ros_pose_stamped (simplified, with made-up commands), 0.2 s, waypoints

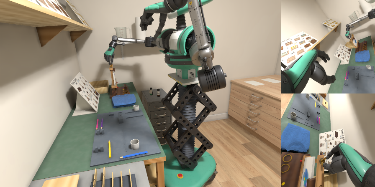R 487 -492 1090, 11 -19 -98, 53 84 -10, 6, tips 15 32 125, 15 61 126, 7 44 74, -10 40 66, -21 39 60. L 300 303 1326, 30 -40 -87, -51 70 -50, 57, tips 15 -11 124, 23 -83 126, 6 -82 126, -10 -40 66, -21 -39 59. Base. Camera 488 1039 1315, -16 -93 -34, -98 19 -8
right_pose: {position: {x: 0.4869, y: -0.4918, z: 1.0898}, orientation: {x: 0.274, y: 0.956, z: -0.076, w: 0.079}}
right_gripper: {position: 0.0057}
right_thumb: {thumb_x: 0.0154, thumb_y: 0.0320, thumb_z: 0.1245}
right_index: {index_x: 0.0154, index_y: 0.0614, index_z: 0.1255}
right_middle: {middle_x: 0.0066, middle_y: 0.0440, middle_z: 0.0740}
right_ring: {ring_x: -0.0095, ring_y: 0.0399, ring_z: 0.0658}
right_little: {little_x: -0.0213, little_y: 0.0395, little_z: 0.0596}
left_pose: {position: {x: 0.2998, y: 0.3028, z: 1.3257}, orientation: {x: -0.298, y: 0.920, z: -0.243, w: 0.083}}
left_gripper: {position: 0.0567}
left_thumb: {thumb_x: 0.0153, thumb_y: -0.0108, thumb_z: 0.1245}
left_index: {index_x: 0.0234, index_y: -0.0826, index_z: 0.1256}
left_middle: {middle_x: 0.0060, middle_y: -0.0824, middle_z: 0.1257}
left_ring: {ring_x: -0.0100, ring_y: -0.0401, ring_z: 0.0660}
left_little: {little_x: -0.0210, little_y: -0.0395, little_z: 0.0593}
base: {forward: 0.0000, left: 0.0000, turn_left: 0.000}

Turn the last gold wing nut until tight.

right_pose: {position: {x: 0.4878, y: -0.4922, z: 1.0895}, orientation: {x: 0.035, y: 0.992, z: -0.058, w: 0.108}}
right_gripper: {position: 0.0053}
right_thumb: {thumb_x: 0.0155, thumb_y: 0.0320, thumb_z: 0.1246}
right_index: {index_x: 0.0147, index_y: 0.0620, index_z: 0.1262}
right_middle: {middle_x: 0.0065, middle_y: 0.0439, middle_z: 0.0737}
right_ring: {ring_x: -0.0096, ring_y: 0.0400, ring_z: 0.0658}
right_little: {little_x: -0.0210, little_y: 0.0395, little_z: 0.0597}
left_pose: {position: {x: 0.2996, y: 0.3030, z: 1.3251}, orientation: {x: -0.298, y: 0.919, z: -0.245, w: 0.085}}
left_gripper: {position: 0.0576}
left_thumb: {thumb_x: 0.0153, thumb_y: -0.0114, thumb_z: 0.1245}
left_index: {index_x: 0.0243, index_y: -0.0831, index_z: 0.1256}
left_ring: {ring_x: -0.0101, ring_y: -0.0401, ring_z: 0.0656}
left_little: {little_x: -0.0211, little_y: -0.0395, little_z: 0.0590}
base: {forward: 0.0001, left: -0.0004, turn_left: 0.000}
